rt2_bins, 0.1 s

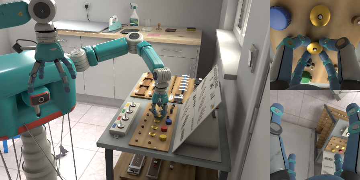R 438 -88 1156, 0 0 -100, 0 100 0, 126, tips 0 -73 123, 72 0 123, 0 72 123, -72 0 123. L 466 445 823, -1 -1 -100, -19 -98 1, 26, tips 0 19 123, 20 0 123, 0 -20 123, -20 0 123. Base. Camera 1072 -431 1450, -60 68 -42, 75 67 2

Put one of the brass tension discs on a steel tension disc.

0 128 128 128 128 128 128 0 128 128 128 128 128 128 128 128 128 128 128 128 128 128 132 128 128 128 237 128 128 128 128 128 128 128 128 128 128 128 128 128 128 128
